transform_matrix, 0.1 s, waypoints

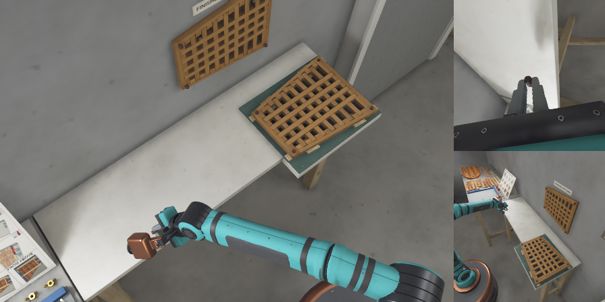R 733 292 61, 52 33 -79, -85 16 -49, 11. Camera 268 433 1419, 33 -32 -89, -70 -71 -1
matrix: 0.038 -0.855 0.517 0.733 -0.929 0.160 0.333 0.292 -0.367 -0.493 -0.789 0.061; gripper: 0.011

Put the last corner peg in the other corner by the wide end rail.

matrix: 0.182 -0.812 0.555 0.738 -0.960 -0.024 0.278 0.293 -0.212 -0.584 -0.784 0.063; gripper: 0.000
